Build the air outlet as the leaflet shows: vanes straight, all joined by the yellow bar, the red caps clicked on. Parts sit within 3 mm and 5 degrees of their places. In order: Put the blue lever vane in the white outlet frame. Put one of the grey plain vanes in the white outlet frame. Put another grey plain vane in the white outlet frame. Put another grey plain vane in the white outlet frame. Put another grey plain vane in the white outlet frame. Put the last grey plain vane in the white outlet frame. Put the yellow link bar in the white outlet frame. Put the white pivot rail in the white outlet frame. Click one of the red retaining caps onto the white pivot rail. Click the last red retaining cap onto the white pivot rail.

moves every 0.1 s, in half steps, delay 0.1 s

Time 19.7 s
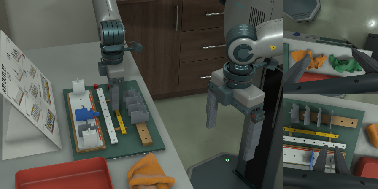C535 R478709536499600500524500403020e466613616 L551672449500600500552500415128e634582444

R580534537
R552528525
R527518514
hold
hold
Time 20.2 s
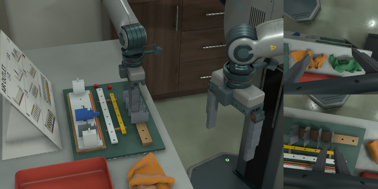C535 R491715542500600500524500403020e466614617 L551672449500600500552500415128e634582444

hold
hold
R502518501
R502536501
R502550501
R500550500
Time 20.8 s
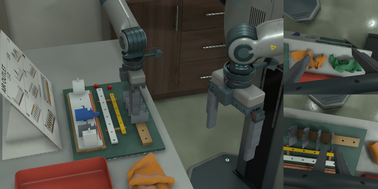C535 R491719542500600500524500403020e466616616 L552672449500600500552500415128e634582444

R502536501
hold
hold
R502500504500500500480
hold
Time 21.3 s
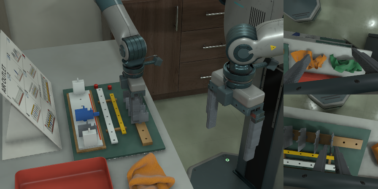C535 R491725542500600500524500403020e465621614 L551672449500600500552500415128e634582444

R500498503
hold
R500494503
R500478503
R499458502e503470510
R487430500
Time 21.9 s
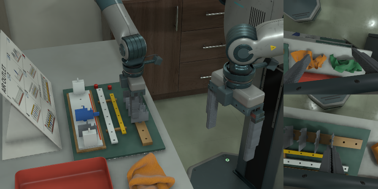C535 R491723542500600500524500403002e465620615 L551672449500600500552500415128e634582444

R471414498
R442428493
R415458489
R393492485
R381512483e494526501
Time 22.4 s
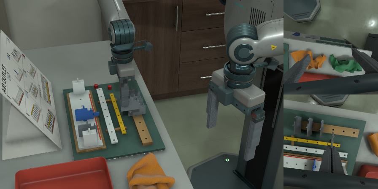C535 R481710540501600500524500403002e466613619 L552672449500600500552500415128e634582444

R377522483499498502500
R375524484
R378528484
R388530484
R416534488
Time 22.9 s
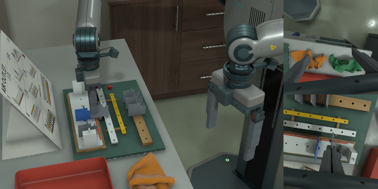C535 R455715536501600500525500403002e465620617 L551672449500600500552500415128e634582444

R447532494
R474524500
hold
R499502502
hold
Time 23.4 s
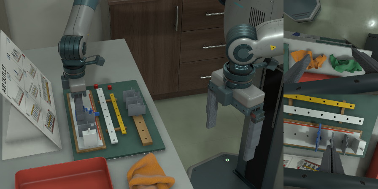C535 R445720535500600500525500403002e464627614 L551672449500600500552500415128e634582444

hold
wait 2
R500506503
R502512501
R502520501
R502520501500500500518
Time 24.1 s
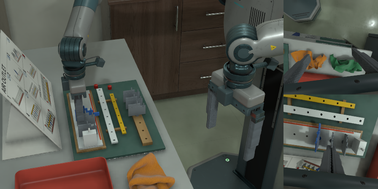C535 R445722535500600500525500403002e464627614 L551672449500600500552500415128e634582444

R500516503
hold
R502502504
hold
hold
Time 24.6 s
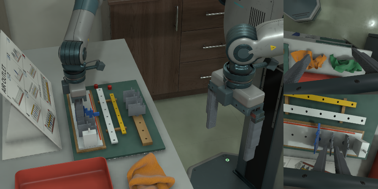C535 R445725535500600500525500403020e464629613 L551672449500600500552500415128e634582444

hold
hold
hold
R500478503
R503454502e503472500
R509418505
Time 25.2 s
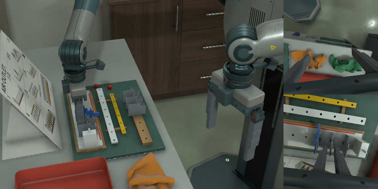C535 R446723535500600500525500403020e464629614 L551672449500600500552500415128e634582444

R520396510
R542402520
R564424532
R589466542
R607498548e499474540
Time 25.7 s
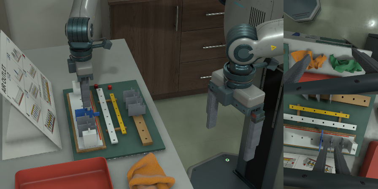C535 R453706538500600500525500403020e465617619 L552672449500600500552500415128e634582444

R619520552e499484534
R622528555e499488527
R621532553
R618534551500502497500
R595536541
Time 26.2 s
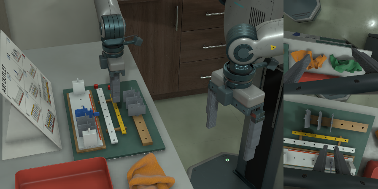C535 R477710548499600500525500403020e465612627 L551672449500600500552500415128e634582444

R568532530
R539522518
R518512509
hold
hold
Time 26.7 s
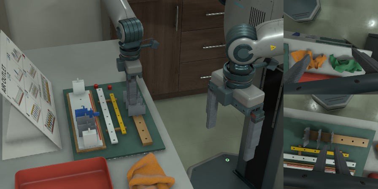C535 R489715553500600500524500403020e464614628 L551672449500600500552500415128e634582444

hold
R500516503
R500536503
R500550503e497528485
R500552503
R502534501
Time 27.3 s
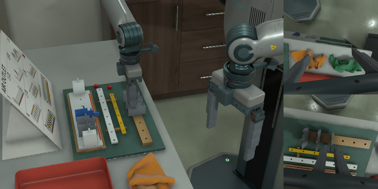C535 R489720553501600500524500403020e464618626 L551672449500600500552500415128e634582444

hold
hold
R500500503499500502480
hold
hold
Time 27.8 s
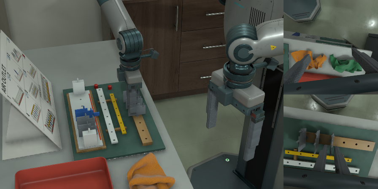C535 R489725553500600500524500403009e463620625 L551672449500600500552500415128e634582444

hold
R500496503
R500478503
R499456502
R488428503
R468414505
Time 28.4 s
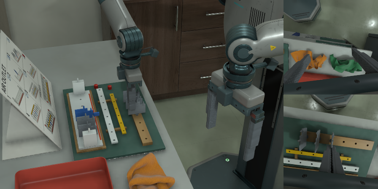C535 R488722553500600499524499403002e464618626 L551672449500600500552500415128e634582444

R435430508
R407460509e500490533
R386494510e496510528
R375512511
R371522513
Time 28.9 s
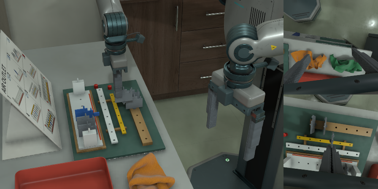C535 R475710554500600500524499403002e464613633 L552672449500600500552500415128e634582444

R372524512
R375526511
R383530510
R410534508
R442534506
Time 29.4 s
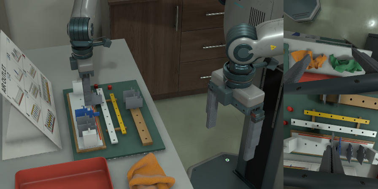C535 R448716556501600500524499403002e462621635 L551672449500600500552500415128e634582444

R473522502
R492510501
hold
hold
hold
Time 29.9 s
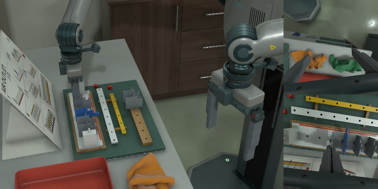C535 R440720556500600500524500403002e462625634 L551672449500600500552500415128e634582444

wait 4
R502498501
hold
hold
R502506501e500500490
R503514502
R503518502
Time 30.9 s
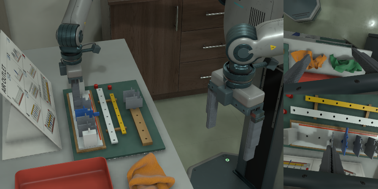C535 R440721556500600500524500403002e462625634 L551672449500600500552500415128e634582444

R502520504500500500518
R500516503
R500510503
R502504501
hold
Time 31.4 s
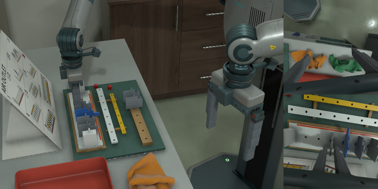C535 R440725556500600500524500403020e462626633 L551672449500600500552500415128e634582444

hold
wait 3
R500478503
R503454502
R510418503
R524398506
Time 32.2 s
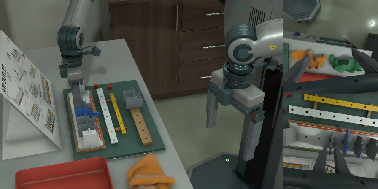C535 R440722556500600499524500403020e462625634 L551672449500600500552500415128e634582444

R545400510
R567424514e510446523
R595464518
R614498520
R627520523
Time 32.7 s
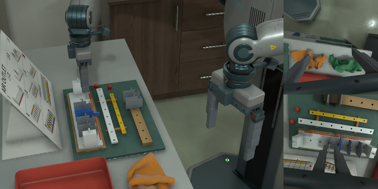C535 R450705558499600499524499403020e464614639 L551672449500600500552500415128e634582444

R628528524
R628532524e501500493
R624534523
R601534517
R573532514
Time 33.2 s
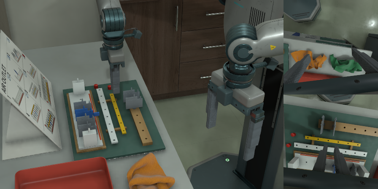C535 R477711562499600500524500403020e464612641 L551672449500600500552500415128e634582444

R541522509
hold
hold
R503500502
hold
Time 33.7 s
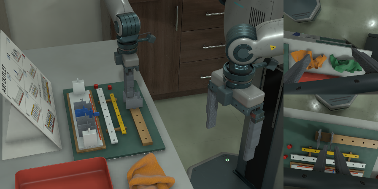C535 R486715564500600500524500403020e464614639 L551672449500600500552500415128e634582444

hold
R502518501
R500536503
R500550503
R499550502
R502536501500500500500
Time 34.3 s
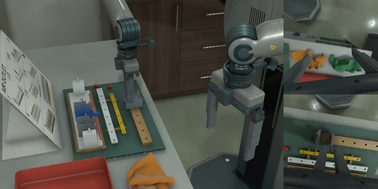C535 R486721564500600500524500403020e463618638 L551672449500600500552500415128e634582444

hold
R502504501
R500500503500500500480
R500498503
hold
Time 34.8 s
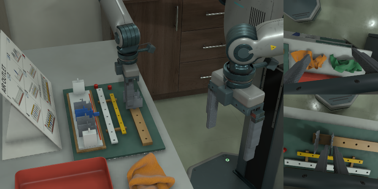C535 R486725563500600500524500403003e462621636 L551672449500600500552500415128e634582444

hold
R502494501
R502478501e503482500
R499456502
R485430503
R466414504
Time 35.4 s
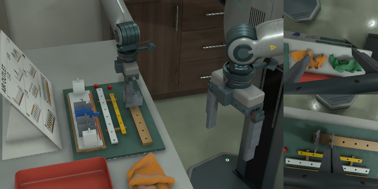C535 R486722563500600500524500403002e463618637 L551672449500600500552500415128e634582444

R437430506
R409460510e504488531
R386492510e499508524
R374512509e496520515
R370522510
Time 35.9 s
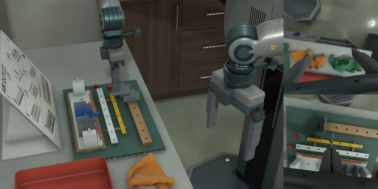C535 R472710564501600500524500403002e464613644 L552672449500600500552500415128e634582444

R370526510
R375528511
R383530510
R413532508
R444532504
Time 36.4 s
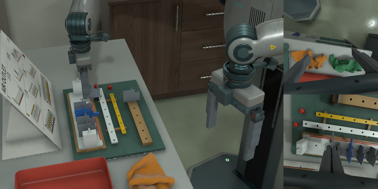C535 R445716566501600500524500403002e463620645 L551672449500600500552500415128e634582444

R475524503500498503500
hold
R499502502
R502500501499500502500
hold
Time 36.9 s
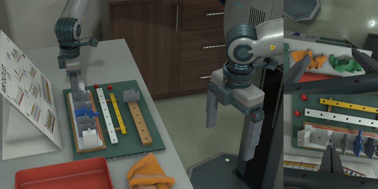C535 R438721567500600500525500403002e462624643 L551672449500600500552500415128e634582444

hold
R502498501
R502502501
R502508501
R503514502
